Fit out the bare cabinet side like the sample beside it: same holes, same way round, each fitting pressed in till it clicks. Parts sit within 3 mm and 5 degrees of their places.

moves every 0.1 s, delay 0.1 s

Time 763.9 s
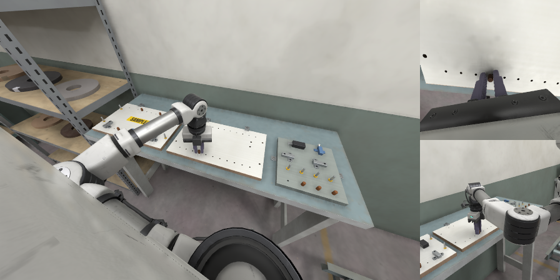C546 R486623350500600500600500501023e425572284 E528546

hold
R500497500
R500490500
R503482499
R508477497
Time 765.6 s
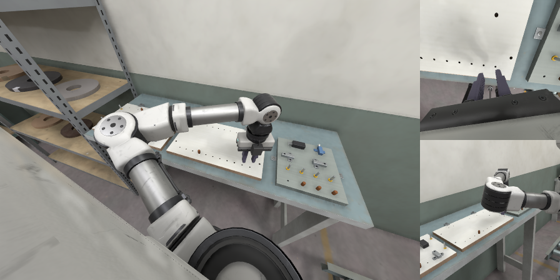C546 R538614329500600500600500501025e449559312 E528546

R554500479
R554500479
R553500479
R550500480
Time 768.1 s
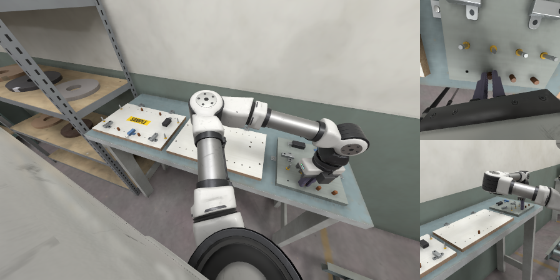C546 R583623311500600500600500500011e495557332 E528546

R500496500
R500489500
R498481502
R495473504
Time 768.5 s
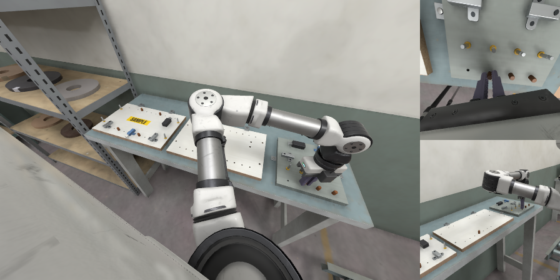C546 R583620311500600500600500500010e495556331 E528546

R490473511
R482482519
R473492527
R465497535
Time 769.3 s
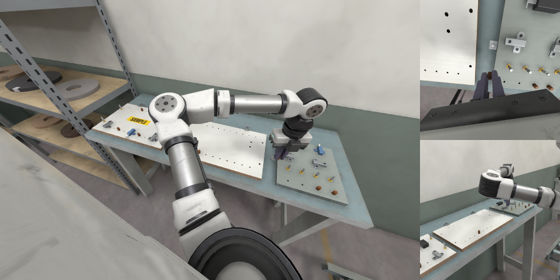C546 R559610336501600500600499501010e469556324 E528546

R459500541
R459500541
R459500541
R458500541
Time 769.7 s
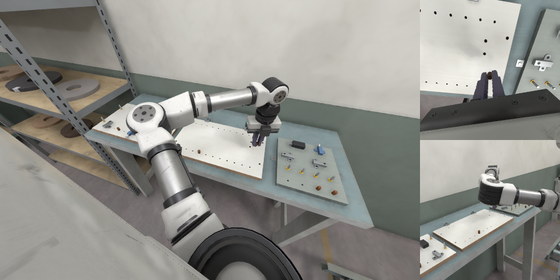C546 R544611351500600500600500500010e460559320 E528546

R458500541
R459500541
R460500541501501500500
R459500541
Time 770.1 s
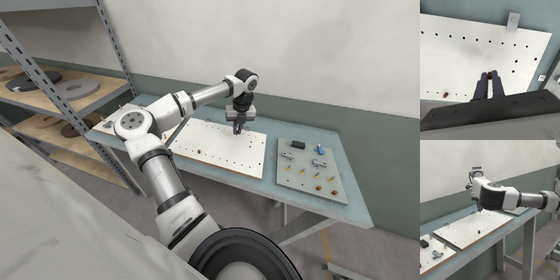C546 R526610369500600499600500500010e453561316 E528546

R460500540
R462500538
R467502533
R474506527
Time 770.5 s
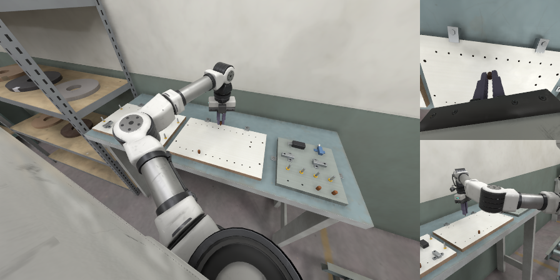C546 R509611385501600500600499500010e452563316 E528546

R482511520
R489515512
R494516506
R498513502
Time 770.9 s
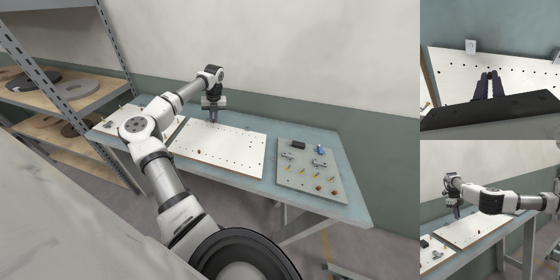C546 R502616393500600500600500499010e453565317 E528546

R499509501
R500505500
hold
hold
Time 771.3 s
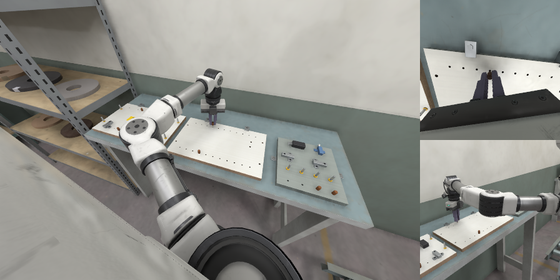C546 R502619393500600500600500500010e453568317 E528546

R500501500
hold
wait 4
R500501500
R500503500
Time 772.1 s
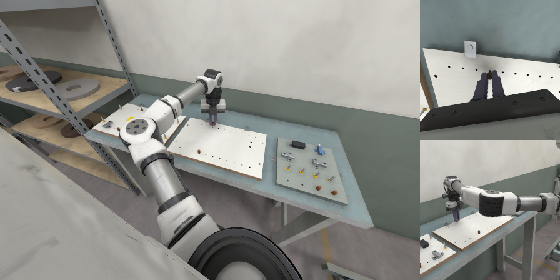C546 R502619393500600500600500500010e453568317 E528546

R500505500
R500506500
R500505500
R500505500
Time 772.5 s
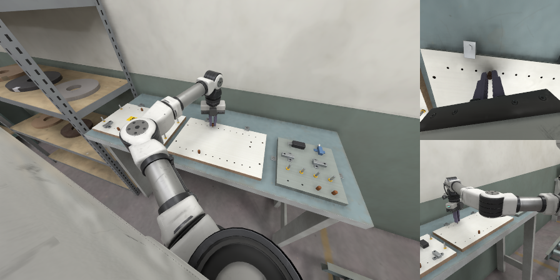C546 R502621393500600500600500500010e453569317 E528546

hold
hold
hold
R500505500
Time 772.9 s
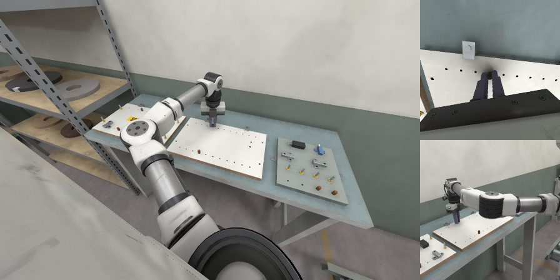C546 R502622393500600500600500500010e453569317 E528546

R499510500
R499513500
R500516500
R500517500
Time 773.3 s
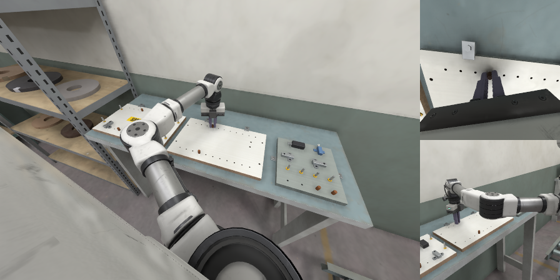C545 R502623394500600501600500499010e452570318 E528546

hold
hold
R500510500
R500504500
R500500500
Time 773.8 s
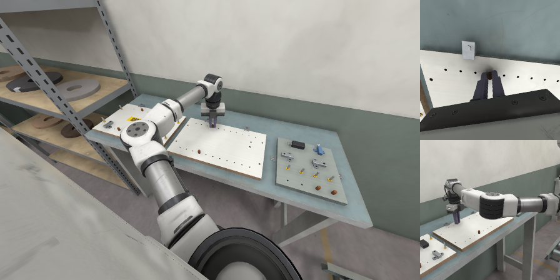C545 R502623394500600501600500499010e452570317 E528546

R500498500
hold
hold
R500497500500499500515
hold
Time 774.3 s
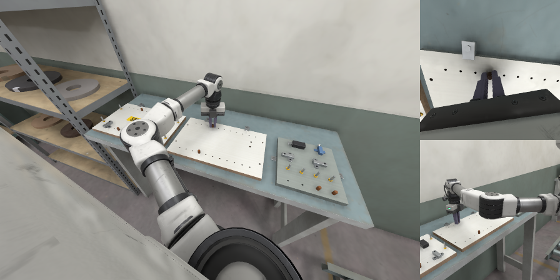C546 R502623393500600500600500500010e452569317 E528546

R500497500500500500500
hold
hold
hold
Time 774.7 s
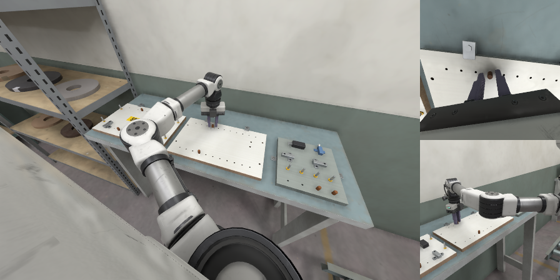C546 R502622393500600500600500500025e452569317 E528546

R500498500
R500491500
R502483498
R506478494
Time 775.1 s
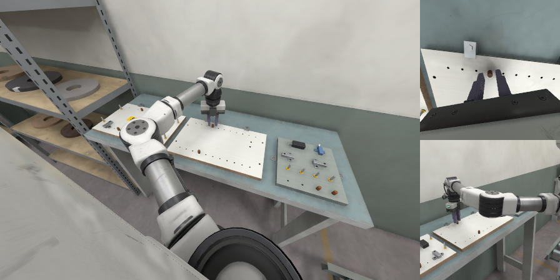C546 R502620393500600500600500500025e453568317 E528546

R513482487
R521490480
R530497473
R537500467
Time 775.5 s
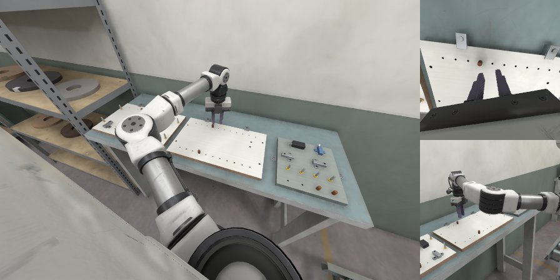C546 R511613385500600501600500500025e452564316 E528546

R541501463
R542500461
R543500461
R543500461
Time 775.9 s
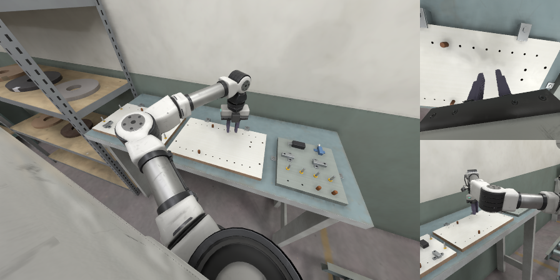C546 R526614371500600501600500500025e453563316 E528546

R543500461499500500500
R542500461
R542500461
R542500461
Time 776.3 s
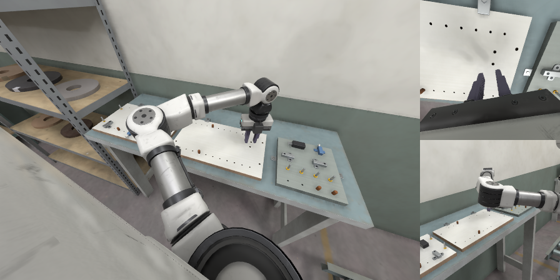C546 R544614354500600500600500500025e459561320 E528546

R543500461
R543500461
R542500462
R542500462
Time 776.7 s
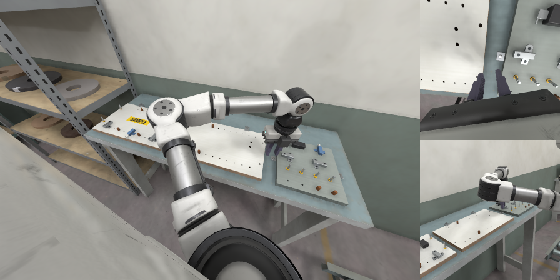C546 R562613337500600500600500500025e470558325 E528546

R543500461
R543500461
R541500462
R538500465
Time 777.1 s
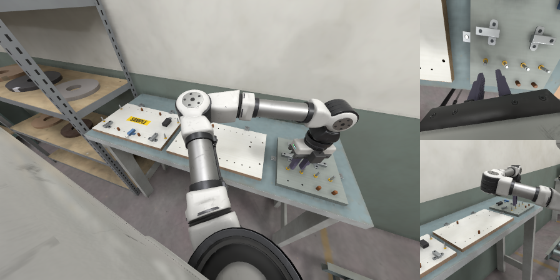C546 R580613321500600500600500500025e487556330 E528546

R533503470
R526507476
R519512483
R511516490
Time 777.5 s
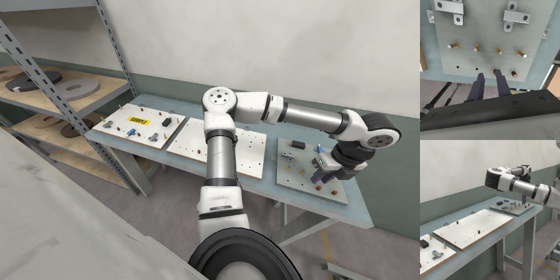C546 R593616308500600500600500500025e506555332 E528546

R506517495
R502515498
R500510500
R500505501
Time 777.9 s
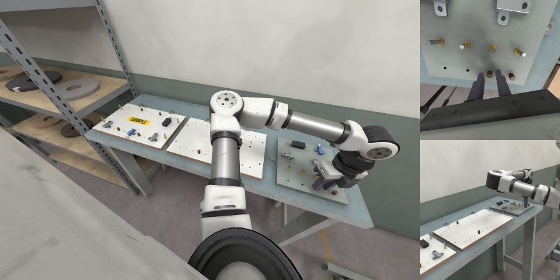C546 R595622307500600500600500500025e508558332 E528546

R500502500
R500501500
hold
hold
hold
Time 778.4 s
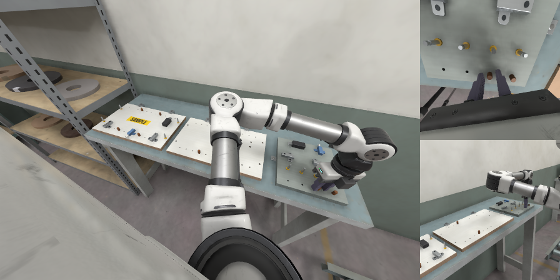C546 R595623307500600500600500500025e508558332 E528546

hold
hold
R500500500500500500475
hold
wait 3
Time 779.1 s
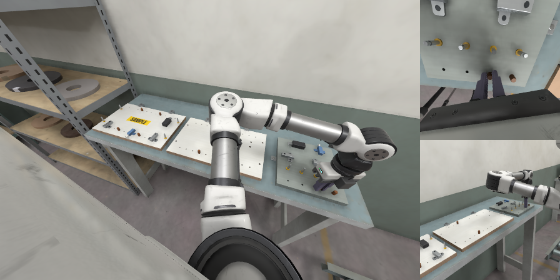C546 R595623307500600500600500500011e508558332 E528546

hold
R500497500
R500490500
R498481501
R495473502
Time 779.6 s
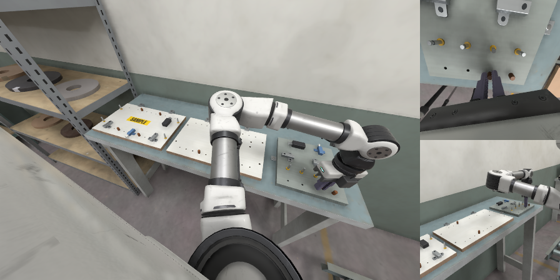C546 R595620307500600500600500500010e508557332 E528546

R487473504
R478481508
R467490513
R457497517
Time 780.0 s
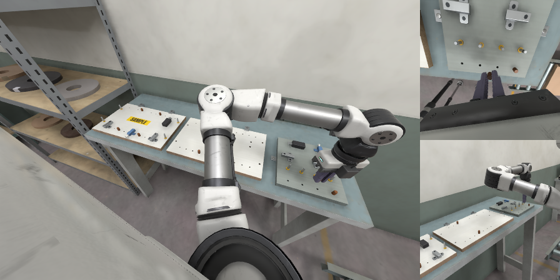C546 R588611309500600500600500500010e502553331 E528546

R451500520
R449500521
R448500521
R448501520
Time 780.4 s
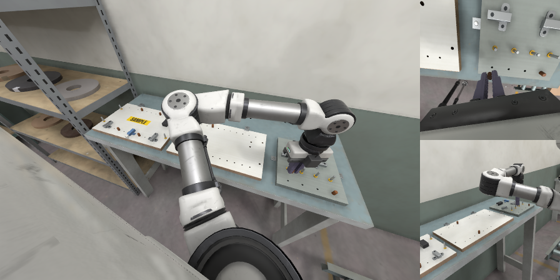C546 R567610318501600500600499500010e480555328 E528546

R448500520
R448500521
R448500521
R448500521e457506469
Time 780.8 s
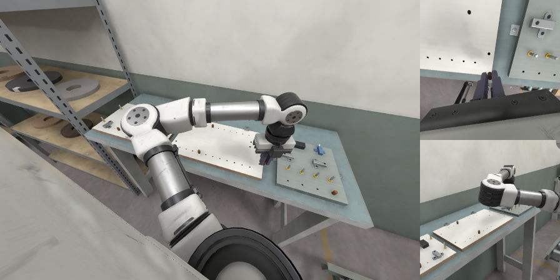C546 R545610327501600500600499500010e457559318 E528546

R450500520
R454500518
R460503516
R468508513
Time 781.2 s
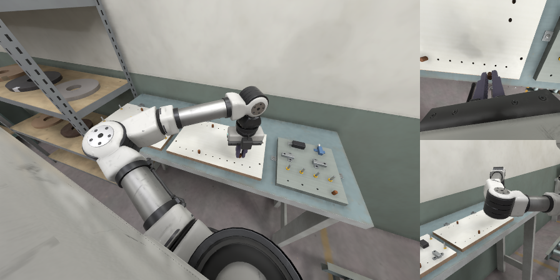C546 R525610335501600500600499500010e441562306 E528546

R478512509
R487515505
R494515502
R498512501
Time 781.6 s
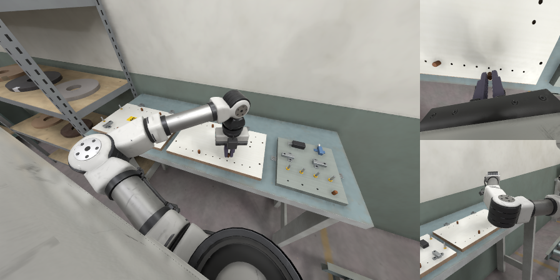C546 R516616338500600500600500500010e435567300 E528546

R500508500
R500505500
hold
R500501500
